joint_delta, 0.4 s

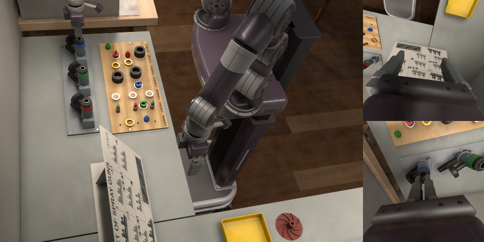R joints 18 59 9 68 0 44 -18, 547 -343 183, 0 0 -100, 0 100 0, 12. L joints 38 5 10 127 0 38 -38, 283 364 358, 0 1 -100, 0 100 1, 94. Torso joints 874. Base. Camera 563 840 1315, -25 -51 -82, -96 22 15

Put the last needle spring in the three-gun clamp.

R499503501500500497501496 B500500500
